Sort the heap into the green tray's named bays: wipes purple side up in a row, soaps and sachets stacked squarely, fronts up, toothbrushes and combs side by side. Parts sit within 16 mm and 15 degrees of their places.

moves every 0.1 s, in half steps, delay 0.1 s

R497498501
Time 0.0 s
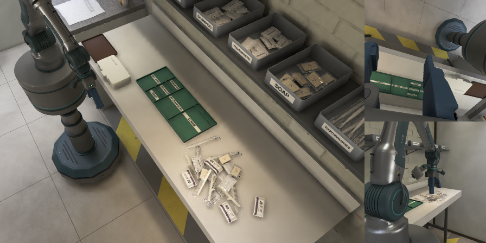C556 R393800492499600500444499583090e341678547

E510503
E534511
E568523
E600534
E623541
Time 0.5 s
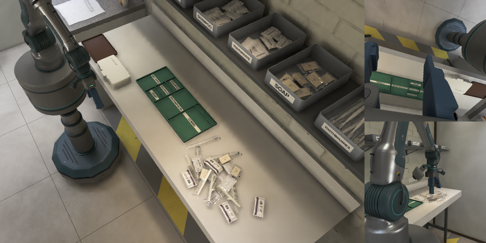C556 R393800492499600500444499583090e341678547

E629543
E617539
E590530
hold
hold
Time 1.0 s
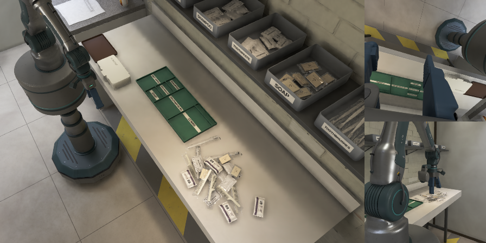C556 R393800492499600500444499583090e341678547

hold
hold
hold
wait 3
B500496500
B500490500
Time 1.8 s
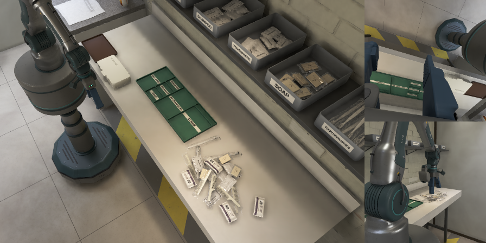C556 R393800492499600500444499583090e341678547

B500484500
B500478500
B499471500
B499465499
B499460499
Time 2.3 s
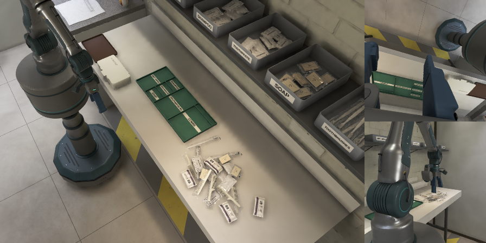C556 R398800484499600500444499583090e346678539

B500455500
B499449500
B499445499
B499441499
B499437500
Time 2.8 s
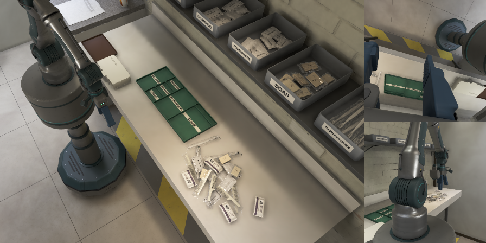C556 R411800463499600500444499583090e359678519

B499433500
B499431499
B499429499
B499427499
B499425499
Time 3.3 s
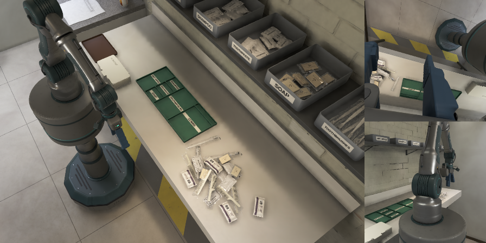C556 R430800434499600500445499583090e378678490

B499425499
B499425500
B499425500
B499426499
B499428499
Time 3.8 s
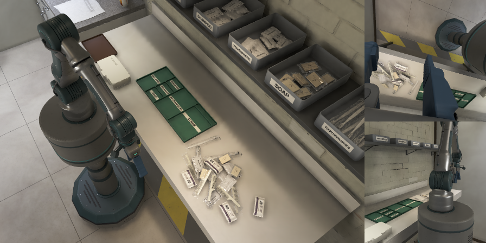C556 R451800401499600500445499583090e399678457

B499430499
B499432500
B499435500
B499439499
B499443499
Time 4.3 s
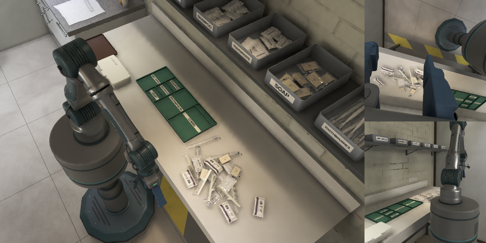C556 R470800371499600500445499583090e419678427

B499448499
B499453500
B499458500
B500463500
B500469500
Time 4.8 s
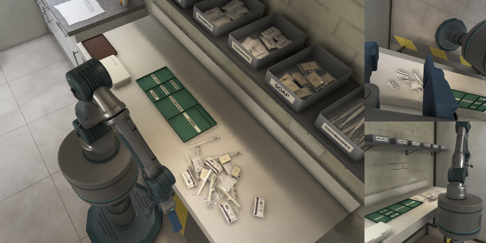C556 R484800348499600500445499584090e433677404

B500475500
B499481500
B500487499
B500494500
hold
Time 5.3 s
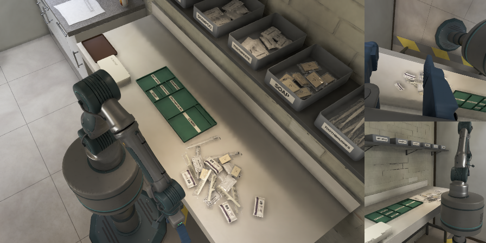C556 R491800338499600501445499584090e439677394

hold
hold
hold
R507484526500516500462
R516466556500532500500
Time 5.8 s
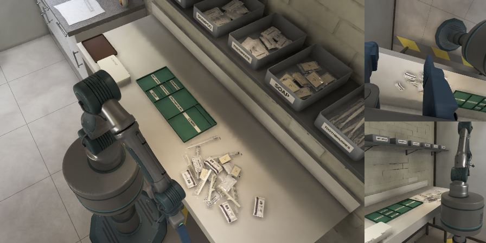C556 R491800338499600500445499584090e440678394

R525450585500548500500
R529444598501556498500
R533440601501560498500
R532440602502560499500
R532440602502560498500
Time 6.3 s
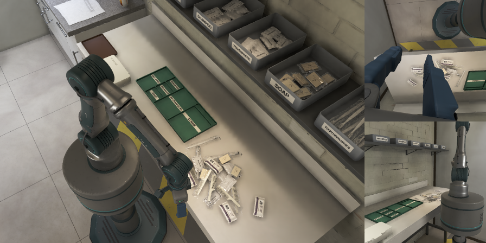C556 R498788358499600499484501599052e433674407

R533440602504560498500
R532438602504560498500
R531440602504560499500
R531440603502560499500
R531440604502560499500
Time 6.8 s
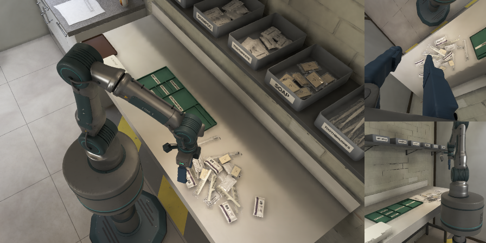C556 R507773384500600499538501593052e425672416

R531440604504560498500
R529442599504558499500
R525450581503548500500
R519462562503536500500
R509478533503520500500
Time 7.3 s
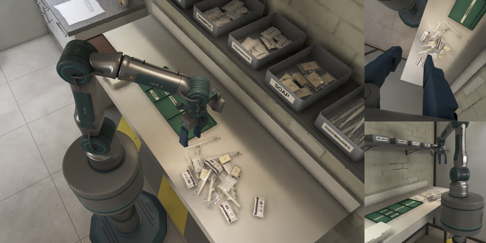C556 R515759409500600499579501562052e423672418

hold
R497498501
hold
hold
hold
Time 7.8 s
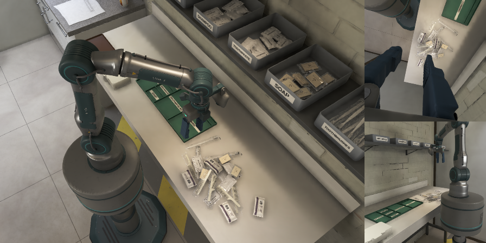C556 R517756413500600500584501555052e424672419

R494496501
hold
hold
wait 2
R497502501
R496508499e500512500
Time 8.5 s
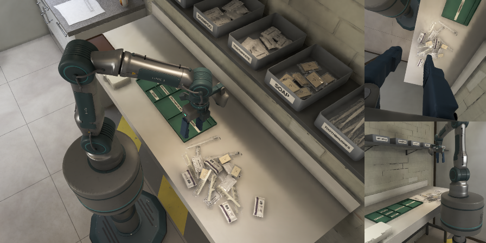C556 R517756413500600500584500555052e424672419

R496518499e498522499
R496526499e500532500
R497532501e500536500
R497542501e500542500
R497548501e502544501
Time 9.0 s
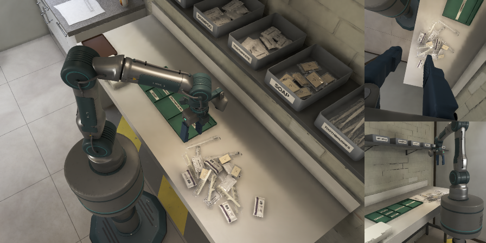C556 R517763413500600500584500555052e424678419

R497552501e503544499
R497546501e500544500
R497542501e500544500
R497540501e500544500
R497542501e500544500
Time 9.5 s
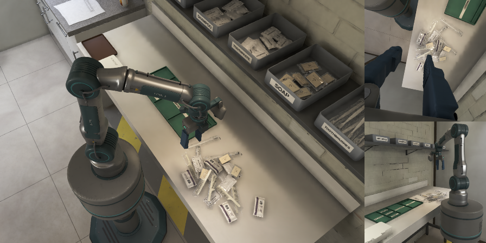C556 R517776413500600500584500555052e424689419

R496542499e500544500
R496542499e500544500
R497540501e500544500
R497542501e500544500
R497540501e500544500
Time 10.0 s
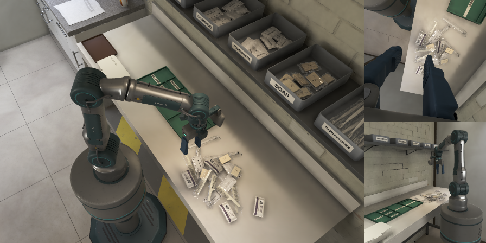C556 R517788413500600500584500555052e424701419

R497542501e500544500
R497540501e500544500
R497542501e500544500
R497540501e500544500
R497542501e500544500
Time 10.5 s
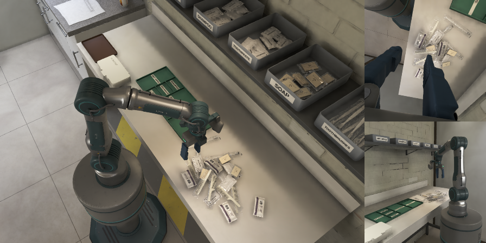C556 R517799413500600500584500555052e424712419

R497542501e500544500
R497540501e498544499
R497540501e498544499
R497542501e500544500
R496544499e500544500
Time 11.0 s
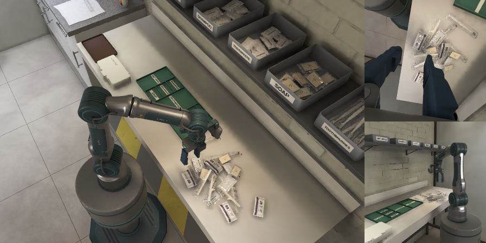C556 R517811413500600500584500555052e424724419

R497542501e500544500
R497540501e500544500
R497540501e500544500
R497542501e500544500
R497542501e500544500
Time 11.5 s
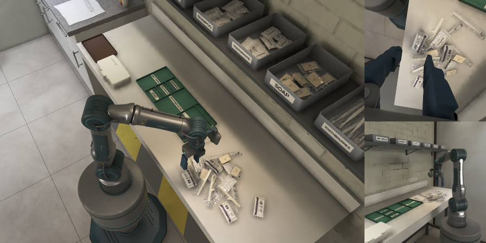C556 R517822413500600500584500555052e424735419

R497540501e500544500
R497532501e497544501
R497524501e497538501
R497516501e497526501
R497508501
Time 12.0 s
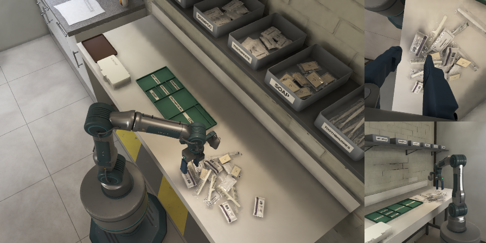C556 R517831413500600500584500555052e424747419

hold
hold
hold
hold
R494530501502508497500
R492564502504518493500
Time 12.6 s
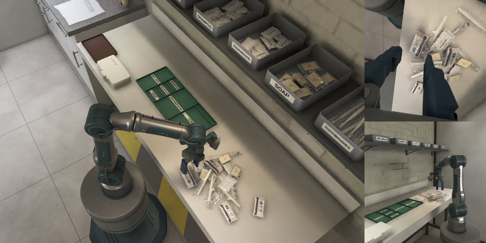C556 R517832413500600500584500555052e424748419

R489586502504522490500
R489588503503522490500
R490578502504516493500
R494562499502510496500
R494548499
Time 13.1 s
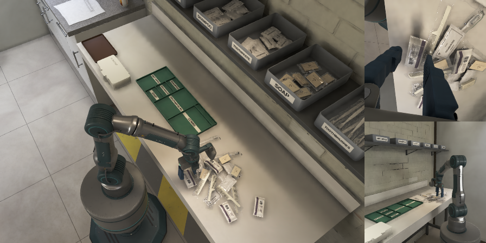C556 R515852414506600503591493540052e424748418

R490540498
R484526496499500502500
R482512492498500506500
R485506494
hold
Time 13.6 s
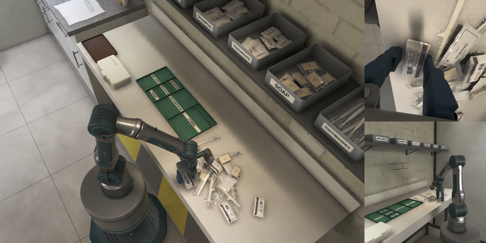C556 R512861413505600502592494538052e427748418

R494506500
hold
hold
R494510500
R494514500
R498498499500500500500
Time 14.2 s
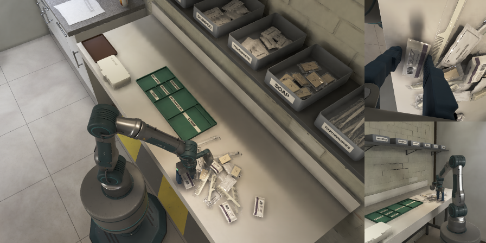C556 R512861413505600502592495539052e427748418

R496498500499500502500
hold
hold
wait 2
R488498497500498500500
R481496494501498498500
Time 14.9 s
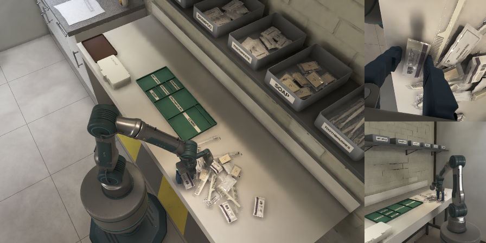C556 R512861413505600502592495538052e427748418

R477502492501498503500
R483506493499500506500
R491504496498500506500
hold
hold
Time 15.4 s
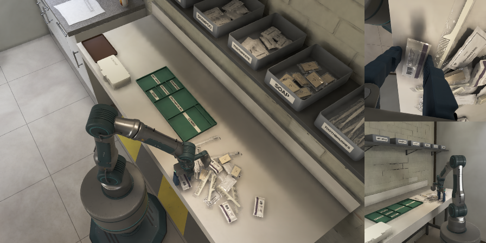C556 R508861411502600501592497539052e425748418

hold
R498500499
R498504499
R497498501
hold
hold
R498498499
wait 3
R498496499503500493500
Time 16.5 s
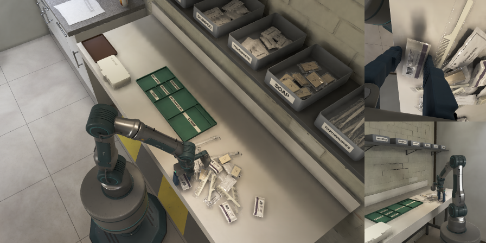C556 R508862411502600501592498540052e425748418

R498492499505500489500
R498492499502500490500
R497496501500500496472
R496500500501500498500
R490498498502500496500
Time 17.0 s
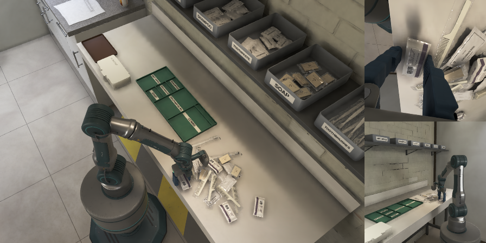C556 R508861411508600503592492539052e422748418

R488498497502500496500
R486496496502500496500
R493498497
hold
hold
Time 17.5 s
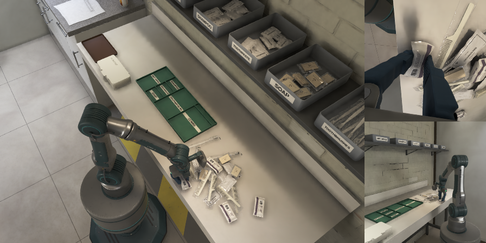C556 R506861410510599504591489539025e418748419

hold
hold
R496464500
R494434504
R481424529500498500500
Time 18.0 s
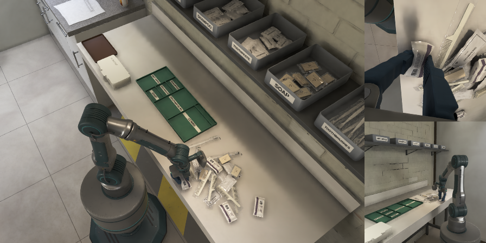C556 R506859410510599504591489539025e417748419

R468440558
R453466587501496503500
R444490602502494501500
R440502609502494501500
R440504611502494501500
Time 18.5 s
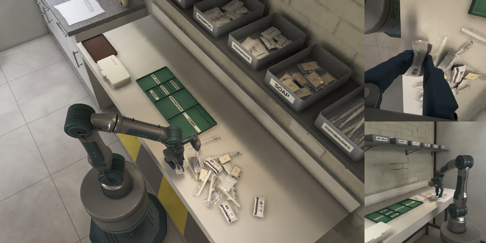C556 R498847426510599504590489542025e403748418

R440504611504494502500
R439506611504494502500
R440506611504494502500
R441504611504494502500
R440504611504494502500
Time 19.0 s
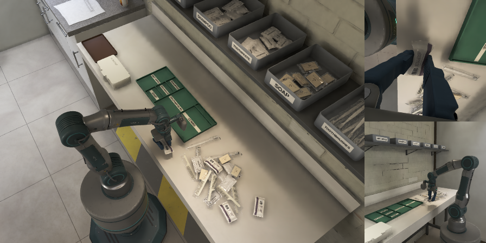C556 R483848455510599504588489546025e399749410

R440504611504494502500
R438506612504494502500
R440506611503494502500
R440506611503494502500
R441504611502494504500
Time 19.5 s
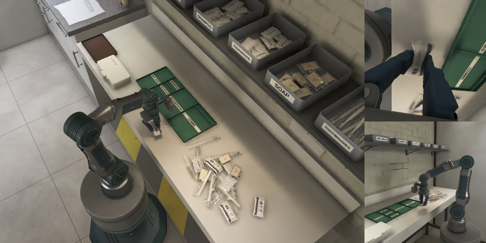C556 R468850483510599504586489551025e410748410

R442504607502494504500
R446508598
R457520575503496502500
R472532548
R486542522
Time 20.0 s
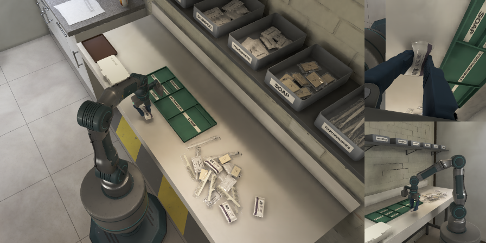C556 R455852509510599505583489554025e418748425

R497544505
R499528497
R499508497
hold
hold
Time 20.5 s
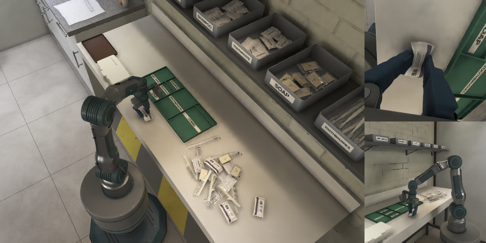C556 R454860512509599506583490554025e420748430

hold
hold
hold
R502498497
hold
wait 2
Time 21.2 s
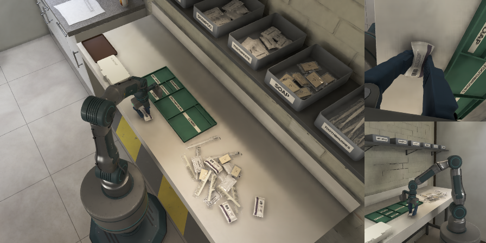C556 R454860512509599506583490554025e420748430

R503498499499500502525
R508498503
R513498506498500503500
R511496505494500501500
R507496500483500493500
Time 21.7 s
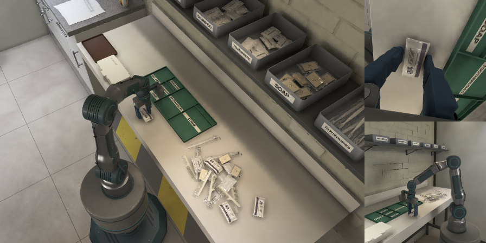C556 R456860513507600504583492555050e421749432

R504496493470500480500
R504496491459500471500
R505494489454500467500
R505494489452500468500
R505494489452500468500
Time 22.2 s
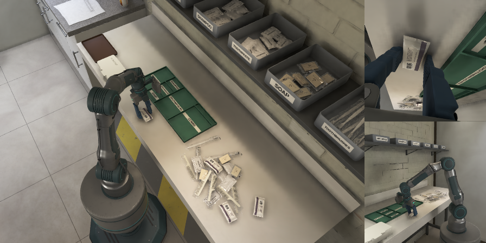C556 R458860511527593474582493557050e422751445

R505494489458500470500
R504494491466500475500
R503496492478500486500
R502498494492500495472
hold
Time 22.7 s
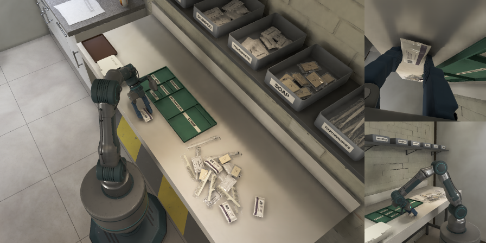C556 R459859510544574449580494559050e421758463

hold
R498498499
hold
hold
hold
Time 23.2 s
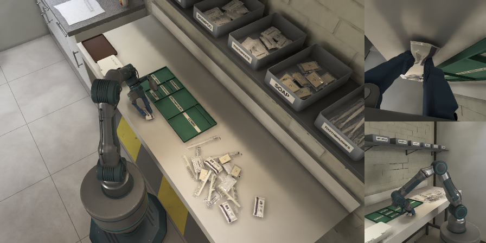C556 R459859510544574449580493560023e421758464

hold
R499468497510504514500
R499442497523506527500
R498436499536506536500
R494454506544504539500
R489476512553502540500
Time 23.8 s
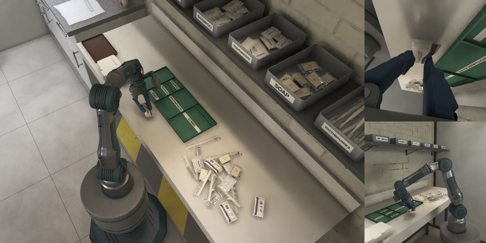C556 R458849510526589463583499556023e423753452

R486490514557500540500
R484496516562500541500
R483498518564500541500
R483498518564500541500
R484498516564500541500
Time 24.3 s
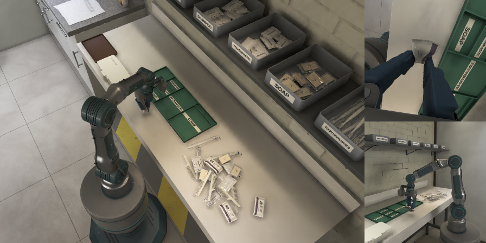C556 R454848515491599514583500555023e421748429

R486498517564500541500
R486498517564500541500
R486500517563500543500
R488500518561500539500
R491504513551500532500
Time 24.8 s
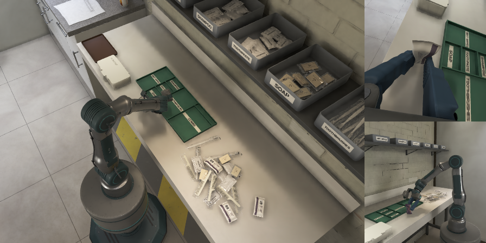C556 R451848519459567562583501555023e422748425

R493512510539500524500
R497524505529500518500
R499532502522500513500
R500522497
R497508498503500502500
